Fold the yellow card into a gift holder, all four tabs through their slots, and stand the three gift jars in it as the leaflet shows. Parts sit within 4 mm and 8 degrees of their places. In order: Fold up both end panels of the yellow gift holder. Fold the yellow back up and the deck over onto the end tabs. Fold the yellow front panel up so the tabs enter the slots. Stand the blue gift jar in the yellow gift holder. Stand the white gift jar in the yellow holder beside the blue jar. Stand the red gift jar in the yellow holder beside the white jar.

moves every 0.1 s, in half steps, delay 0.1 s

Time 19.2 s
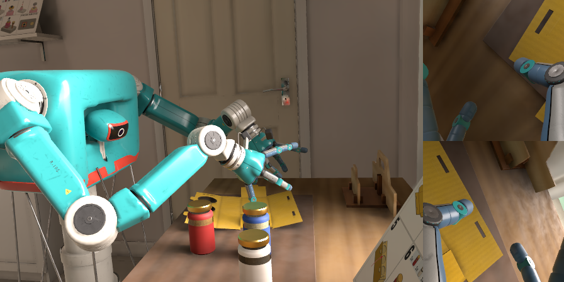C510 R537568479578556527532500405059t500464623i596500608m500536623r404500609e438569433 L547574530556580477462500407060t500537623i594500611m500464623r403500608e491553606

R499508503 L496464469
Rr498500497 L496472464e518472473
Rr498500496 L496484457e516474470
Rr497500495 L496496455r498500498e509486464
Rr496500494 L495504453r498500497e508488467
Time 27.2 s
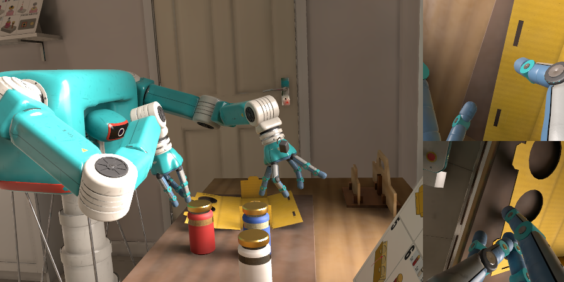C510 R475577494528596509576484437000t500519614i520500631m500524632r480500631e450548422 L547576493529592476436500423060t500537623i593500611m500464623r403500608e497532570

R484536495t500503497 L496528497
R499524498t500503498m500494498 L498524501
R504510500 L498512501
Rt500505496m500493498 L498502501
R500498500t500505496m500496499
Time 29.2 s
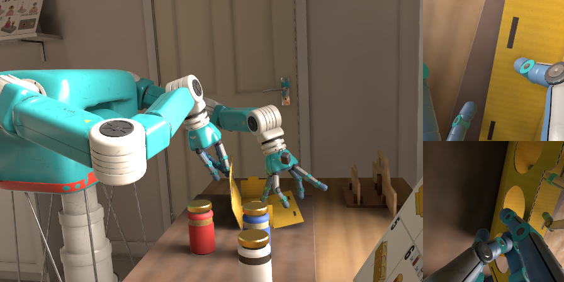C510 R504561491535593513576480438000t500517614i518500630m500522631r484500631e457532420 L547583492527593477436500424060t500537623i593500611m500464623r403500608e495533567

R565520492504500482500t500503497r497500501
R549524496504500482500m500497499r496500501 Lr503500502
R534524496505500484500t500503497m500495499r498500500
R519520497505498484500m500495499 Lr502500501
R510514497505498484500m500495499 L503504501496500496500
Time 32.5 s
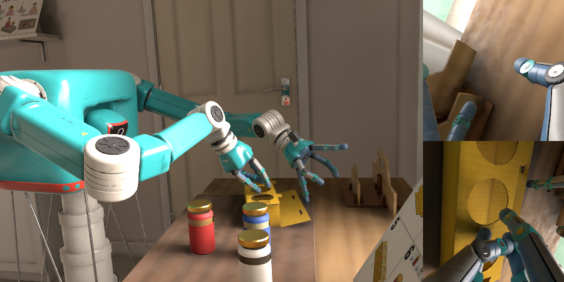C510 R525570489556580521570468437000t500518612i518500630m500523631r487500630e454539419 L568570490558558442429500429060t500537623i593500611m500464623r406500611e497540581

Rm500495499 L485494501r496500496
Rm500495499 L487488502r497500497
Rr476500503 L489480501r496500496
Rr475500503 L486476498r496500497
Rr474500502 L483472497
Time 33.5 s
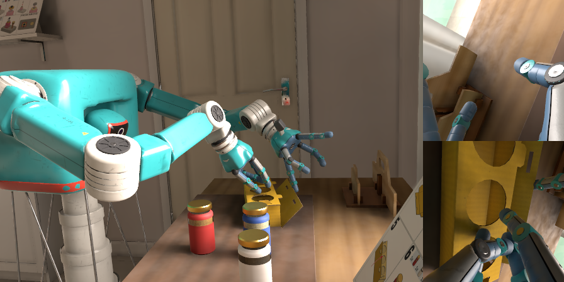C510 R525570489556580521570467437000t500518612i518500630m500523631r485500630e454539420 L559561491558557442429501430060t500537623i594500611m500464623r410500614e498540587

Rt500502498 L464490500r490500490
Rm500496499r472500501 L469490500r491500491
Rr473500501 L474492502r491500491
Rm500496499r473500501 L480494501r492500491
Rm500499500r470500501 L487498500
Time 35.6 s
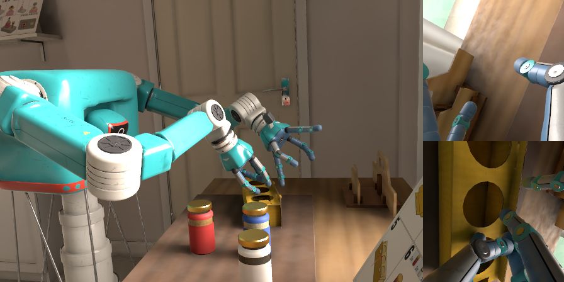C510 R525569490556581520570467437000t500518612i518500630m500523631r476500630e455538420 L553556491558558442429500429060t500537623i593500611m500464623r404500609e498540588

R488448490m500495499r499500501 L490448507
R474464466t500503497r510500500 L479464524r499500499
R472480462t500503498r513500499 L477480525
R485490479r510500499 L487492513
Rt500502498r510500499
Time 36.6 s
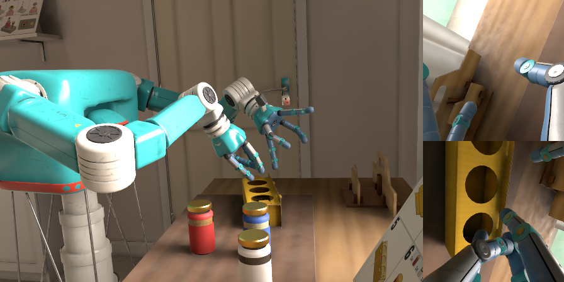C510 R521559485555581520570468437000t500518612i518500630m500523631r482500631e453533415 L549546495558558442429500429060t500537623i593500611m500464623r404500609e500537592

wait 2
Lt500502500i502500498m500498501r500500499
Lt500510502i497500502m500489502r505500504
Rm500496499 Lt500521503i488500508m500477503r514500510
Lt500530500i483500510m500469500r518500511
Li485500507m500474497r515500508
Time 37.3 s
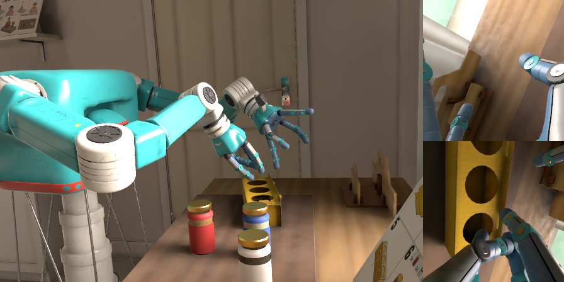C510 R521559485555581520570468437000t500519612i518500630m500522631r483500630e453533415 L549546494558558442429500429081t500547626i587500616m500453626r412500615e500537592

Rm500499500 Lt500515497i492500503r508500503
Lt500508498r502500500
Lt500504499r498500498
Lt500501500m500499500
Rt500498501i503500501m500501500r497500501 Lt500499500r496500497
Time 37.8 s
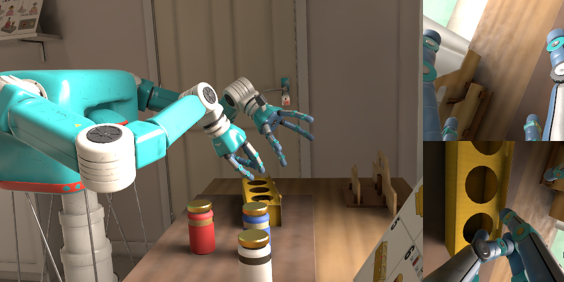C510 R521559485555581520570468437000t500519612i518500630m500524631r483500630e453533415 L549546494558558442429500429126t500574623i572500623m500428623r431500626e500537592

Rt500476514i517500502m500514501r483500502 Lr496500497
Rt500448520i536500499m500534499r464500499 Lr496500497
Rt500425513i546500494m500545494r453500494 Lr496500497
Rt500433499i540500491m500538491r459500491 Lr496500497
Rm500522492 Lr496500497
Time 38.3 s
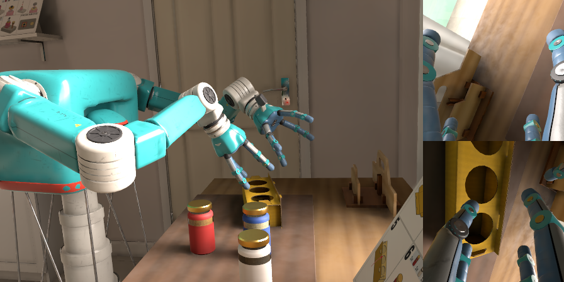C510 R521559485555581520570468437090t500456632i555500630m500559629r445500630e453533415 L549546494558558442429500429126t500572623i572500623m500427623r431500626e500537592

Rt500480492 Lr496500497
Rt500492496m500506497 Lr496500497
Rt500497498m500504497 Lr496500497
R496494488500504500500t500508499i492500499m500496497r508500499 L500486509r496500497
R493490463498508501500t500512500i488500500m500492497r512500500e487498484 L503470523r496500497
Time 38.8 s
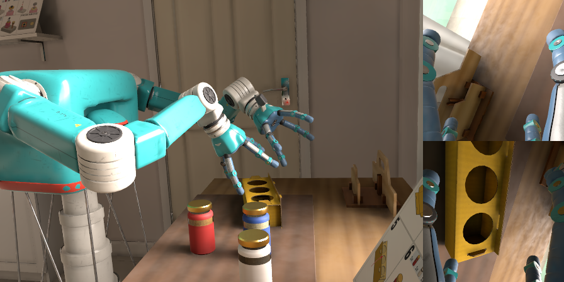C510 R521559484555581520570468436126t500427623i572500623m500569626r428500623e453533415 L549546495558558442429500429126t500572623i572500623m500427623r432500626e500537592

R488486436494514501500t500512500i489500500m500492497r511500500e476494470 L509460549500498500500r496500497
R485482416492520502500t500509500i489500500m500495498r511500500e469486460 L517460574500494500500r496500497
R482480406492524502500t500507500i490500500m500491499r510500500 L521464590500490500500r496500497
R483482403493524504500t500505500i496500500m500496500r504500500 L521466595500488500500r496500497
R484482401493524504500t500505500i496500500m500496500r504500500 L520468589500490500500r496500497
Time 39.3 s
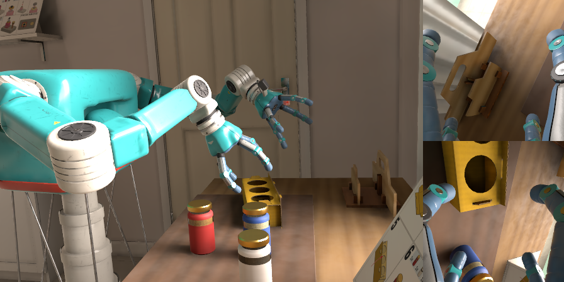C510 R518556463556583506559465427098t500444624i554500624m500556623r446500624e446530406 L554537513561558445433500426126t500572623i572500623m500427623r432500626e501533604

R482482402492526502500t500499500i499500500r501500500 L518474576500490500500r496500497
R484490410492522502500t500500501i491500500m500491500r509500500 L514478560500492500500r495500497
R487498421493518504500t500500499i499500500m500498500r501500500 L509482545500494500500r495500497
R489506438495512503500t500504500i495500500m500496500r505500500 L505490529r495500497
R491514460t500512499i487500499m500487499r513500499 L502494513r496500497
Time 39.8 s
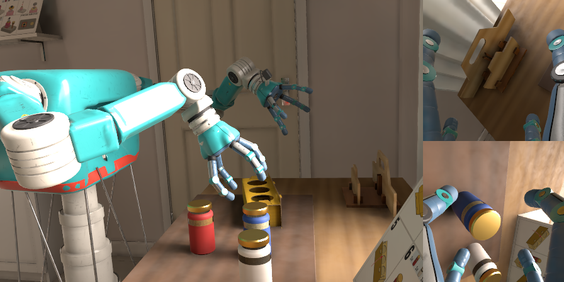C510 R514554439553584490544462419091t500446623i549500624m500551624r451500624e435525395 L558531530565558450439500421126t500572623i572500623m500427623r432500626e499530618

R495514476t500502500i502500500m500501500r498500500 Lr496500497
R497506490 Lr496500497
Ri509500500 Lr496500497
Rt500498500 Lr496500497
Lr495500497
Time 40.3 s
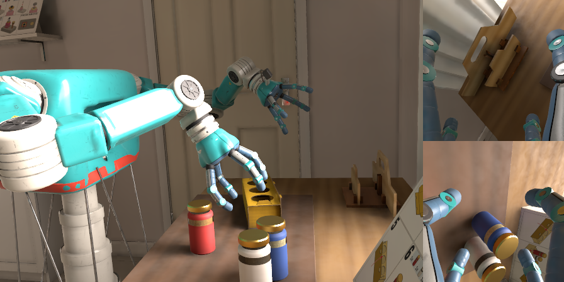C510 R513556434553584489544461419088t500449623i550500624m500551624r450500624e431525393 L558531531565558450439500421126t500572623i572500623m500427623r432500626e499529619

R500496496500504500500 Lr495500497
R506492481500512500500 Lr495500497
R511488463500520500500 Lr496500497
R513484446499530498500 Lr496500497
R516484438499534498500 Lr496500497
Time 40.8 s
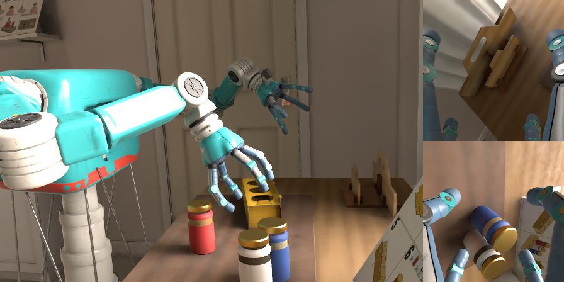C510 R515555428551584483534462414089t500449623i551500623m500551624r449500624e432524393 L558531531565558450439500421126t500572623i572500623m500427623r432500626e499529619

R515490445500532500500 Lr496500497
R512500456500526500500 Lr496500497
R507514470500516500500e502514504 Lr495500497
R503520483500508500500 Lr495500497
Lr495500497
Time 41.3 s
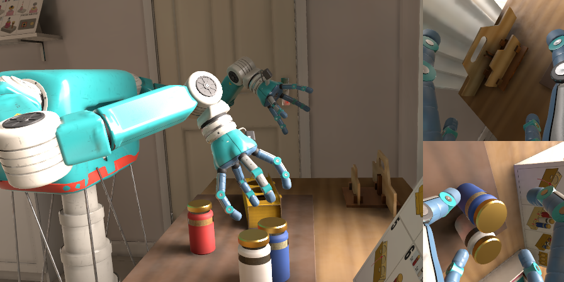C510 R518556415546584472513462408089t500449623i551500623m500551624r449500624e433524394 L558531531565558450439500421126t500572623i572500623m500427623r432500626e499529619

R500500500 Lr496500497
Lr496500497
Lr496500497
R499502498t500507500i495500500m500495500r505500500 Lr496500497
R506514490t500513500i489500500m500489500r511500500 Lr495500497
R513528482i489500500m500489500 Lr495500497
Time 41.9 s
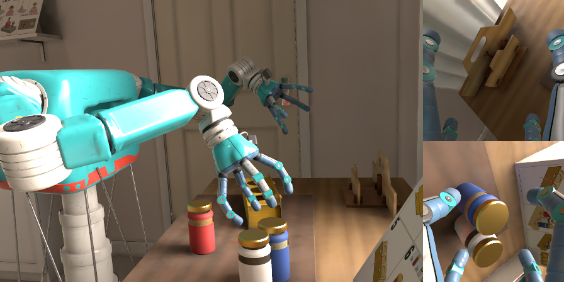C510 R519557415546584471512462409087t500450623i551500623m500551624r450500624e433525394 L558531531565558450439500421126t500572623i572500623m500427623r432500626e499529619

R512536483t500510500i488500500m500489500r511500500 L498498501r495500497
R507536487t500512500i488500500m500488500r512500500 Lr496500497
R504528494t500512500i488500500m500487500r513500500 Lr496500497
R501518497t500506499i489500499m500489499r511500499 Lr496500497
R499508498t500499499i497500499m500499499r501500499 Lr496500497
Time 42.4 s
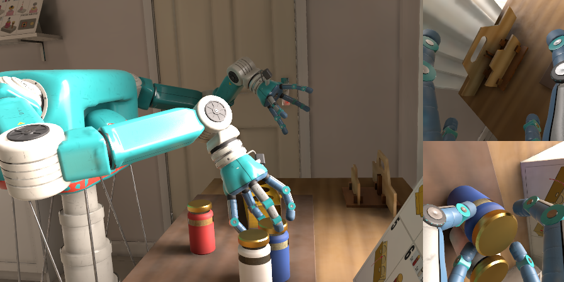C510 R522566411546584471513462409052t500469624i533500624m500534624r466500624e432529395 L558531531565558450439500421126t500572623i572500623m500427623r432500626e499530619

R499506498t500507498i492500498m500491497r509500497 Lr496500497
Rt500514496i484500494m500482494r518500494 Lr496500497
Rt500520493i476500490m500475490r525500490 Lr495500497
Rr525500491 Lr495500497
Lr495500497
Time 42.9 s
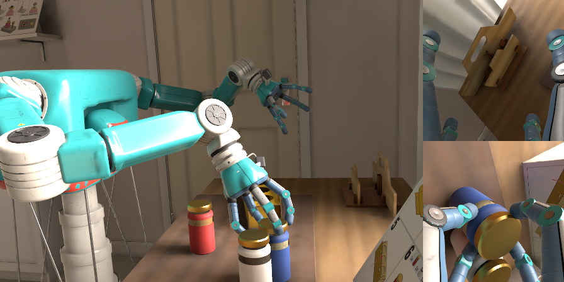C510 R522567411546584471513462408049t500470623i531500623m500532623r468500622e432529395 L558531531565558450439500421126t500572623i572500623m500427623r432500626e499530619

Rr524500492 Lr496500497
Rm500476491 Lr496500497
Lr496500497
R499498498 Lr496500497
R499492498 Lr495500497
R500478500499498498500 Lr495500497
R501456502499490498500 Lr495500497
R499434512499484498500 Lr496500497
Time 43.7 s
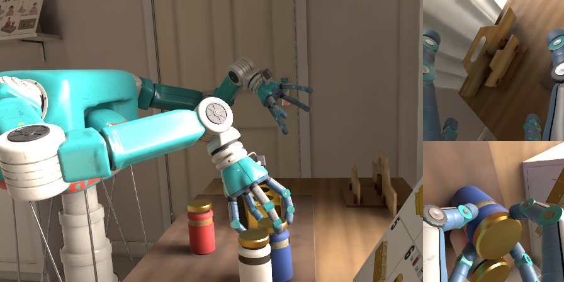C510 R522566411546584472513462408048t500470623i530500622m500531623r469500623e433529395 L558531531565558450439500421126t500572623i572500623m500427623r432500626e499530619

R499420534499480498500 Lr496500497
R501422560499476498500 Lr496500497
R503438581500474500500i478499492r524499490 Lr496500497
R503456595500474500500 Lr496500497
R503470599500474500500 Lr495500497
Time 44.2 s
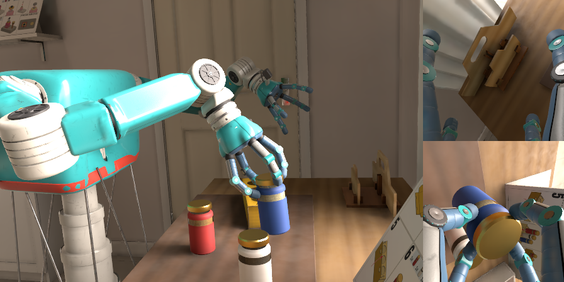C510 R523549423551584481531461413048t500470623i530500622m500531623r469500623e436521395 L558531531565558450439500421126t500572623i572500623m500427623r432500626e499529619

R504480601500474500500e540506531 Lr495500497
R504488601500474500500i478499492r524499490e543510537 Lr495500497
R504490603502474499500i478499492r524499490 Lr496500497
R504492603502474499500i478499492m499477491r524499490 Lr496500497
R503494604500474500500i478498492m499477491r524498490 Lr496500497
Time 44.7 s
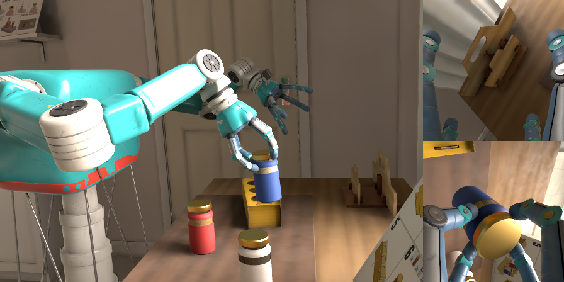C510 R524544451554584494551461423048t500470623i530500622m500531623r469500623e448521404 L558531531565558450439500421126t500572623i572500623m500427623r432500626e499530619

R504496603500474500500i478498492m499477491r524498490 Lr496500497
R504496603502474499500i478498492m499477491r524498490 Lr496500497
R504496603502474499500i478498492m499477491r524498490 Lr495500497
R503496604500474500500i478498492m499477491r524498490e537506560 Lr495500497
R504498601500474500500i478498492m499477491r524498490 Lr495500497
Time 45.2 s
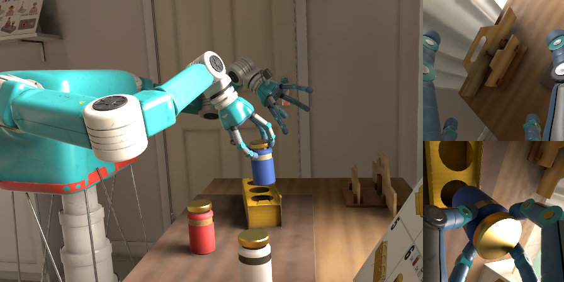C510 R526544480554584508569462438048t500470623i530500622m500531623r469500623e459521418 L558531531565558450439500421126t500572623i572500623m500427623r432500626e499530619

R504500597502476499500i478498492m499477491r524498490 Lr496500497
R503502586501478497500i478498492m499477491r524498490 Lr496500497
R501502573499482498500i478498492m499477491r524498490 Lr496500497
R500500554500486500500i478498492m499477491r524498490 Lr496500497
R499500534500490500500i478498492m499477491r524498490 Lr495500497
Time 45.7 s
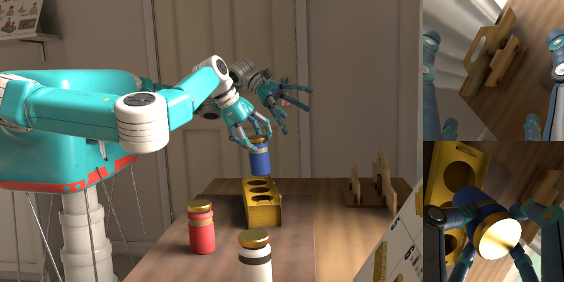C510 R527546506551584519580461455048t500470623i530500622m500531623r469500623e467521434 L558531531565558450439500421126t500572623i572500623m500427623r432500626e499529619

R499498516i478498492m499477491r524498490 Lr495500497
Ri478498492m499477491r524498490 Lr495500497
R498496501502500499500i479497492m499477491r524497490 Lr496500497
Ri479497492m499477491r524497490 Lr496500497
Ri479497492m499477491r524497490 Lr496500497
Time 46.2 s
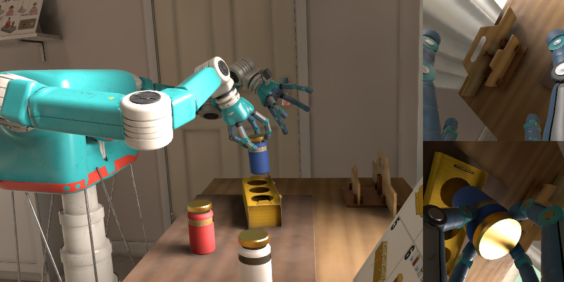C510 R527546510550584521582461458048t500470623i530500622m500531623r469500623e468521437 L558531531565558450439500421126t500572623i572500623m500427623r432500626e499529619

Ri479497492m499477491r524497490 Lr496500497
Ri479497492m499477491r524497490 Lr496500497
R496508504496500506500i479497492m498477491r524497490 Lr496500497
R494522510492500515500i479497492m498477491r524497490 Lr495500497
R496524509491500513500i479497492m498477491r524497490 Lr495500497
R497520504i479497492m498477491r524497490 Lr495500497
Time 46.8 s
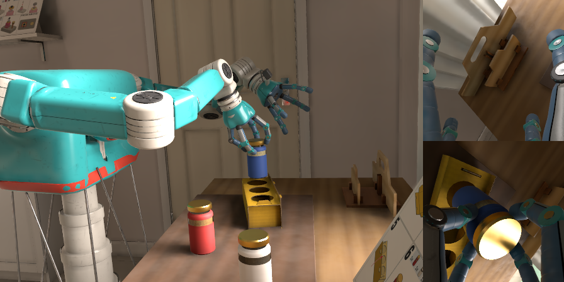C510 R527550511545588518585466459048t500470623i530500622m500531623r469500623e469521440 L558531531565558450439500421126t500572623i572500623m500427623r432500626e499529619

R497516499i479497492m498477491r524497490 Lr496500497
R497514499i479497492m498477491r524497490 Lr496500497
R498522501i479497492m498477491r524497490 Lr496500497
R498534501i479497492m498477491r524497490e494528501 Lr496500497
R497542499i479497492m498477491r524497490 Lr495500497e500506496
